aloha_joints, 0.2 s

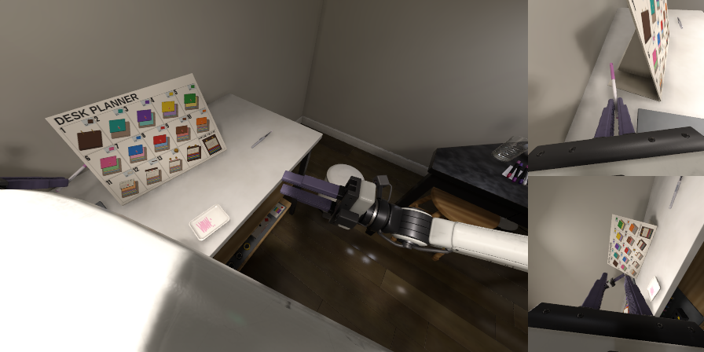R joints 83 37 -121 105 -134 -35 -67, 390 83 1000, 0 100 0, 0 0 -100, 40. L joints 83 125 -115 71 -26 51 -83, 188 737 895, 67 -4 -74, 3 -100 7, 8. Torso joints 382. Base. Head 24 52. Camera 139 31 1344, 57 25 -78, 41 -91 0
[1.446, 2.173, -1.999, 1.235, -0.450, 0.899, -1.447, 0.07, 1.449, 0.640, -2.111, 1.834, -2.343, -0.609, -1.168, 0.32, 0.382, 0.000, 0.000, 0.000, 0.420, 0.900]

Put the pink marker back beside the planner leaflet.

[1.364, 2.020, -1.978, 1.235, -0.498, 0.730, -1.329, 0.00, 1.449, 0.641, -2.111, 1.835, -2.344, -0.608, -1.168, 0.32, 0.382, 0.000, 0.000, 0.000, 0.420, 0.899]
